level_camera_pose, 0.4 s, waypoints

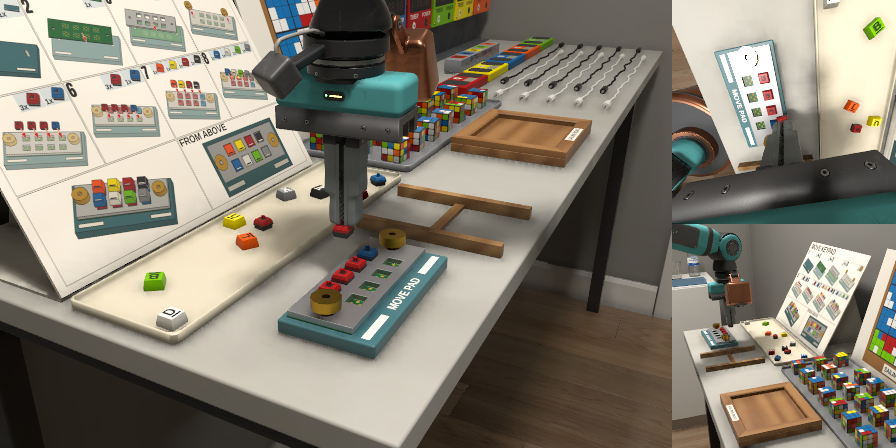R 8 224 548, 0 100 1, -91 0 42, 3. Camera 293, 0 40 92, 100 1 0
R502556387500600501409500542003

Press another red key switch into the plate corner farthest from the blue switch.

R504558369500600500411500546000
